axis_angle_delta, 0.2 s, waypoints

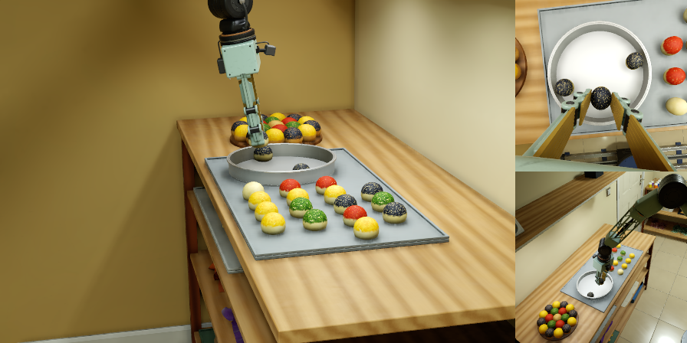R 912 267 115, 17 0 -99, -23 -97 -4, 45. Base. Camera 520 -1830 630, 18 94 -28, 98 -19 -2

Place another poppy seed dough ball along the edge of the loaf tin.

position: -4.4 2.7 -0.8; rotation: -0.17 0.80 -0.58 1.7; gripper: 4.4
base: 0.0 0.0 0.0
